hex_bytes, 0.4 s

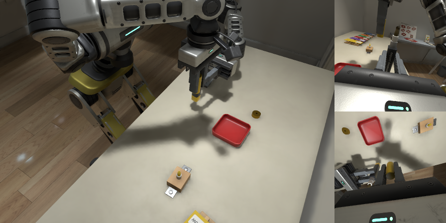R 73 399 470, 0 100 -1, -62 -1 -79, 20. L 88 448 554, -65 0 -76, -76 0 65, 21. Base. Camera 570, 0 73 69, 100 1 0

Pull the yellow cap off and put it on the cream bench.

7A198CC79800800800FFF800800800800800800FD7800800800
